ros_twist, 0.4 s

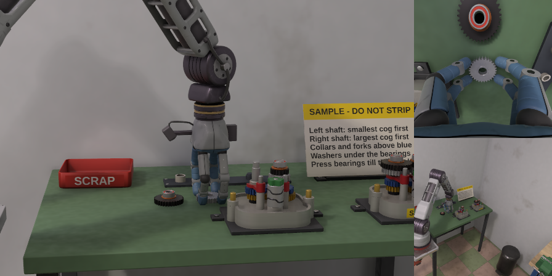R 767 299 15, 0 0 -100, -5 100 0, 41, tips 18 -28 147, 18 29 147, -18 28 147, -18 -29 147. Camera 581 -983 406, 14 97 -21, 99 -14 0

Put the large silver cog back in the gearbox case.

twist: {linear: {x: 0.000, y: 0.000, z: 0.000}, angular: {x: 0.00, y: 0.00, z: 0.00}}
gripper: {position: 0.018}
thumb: {thumb_x: 0.000, thumb_y: 0.004, thumb_z: 0.000}
index: {index_x: 0.000, index_y: -0.007, index_z: 0.000}
middle: {middle_x: 0.000, middle_y: -0.008, middle_z: 0.000}
ring: {ring_x: 0.000, ring_y: 0.007, ring_z: 0.000}
